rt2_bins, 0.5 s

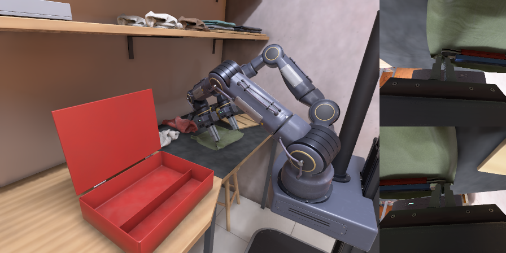R 431 -171 42, -58 6 -81, -11 -99 0, 7. L 452 15 44, -57 6 -82, -11 -99 0, 7. Base. Camera 57 845 471, 51 -77 -38, -83 -56 2

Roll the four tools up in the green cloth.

0 129 128 127 128 127 128 237 129 127 128 128 126 128 240 128 128 128
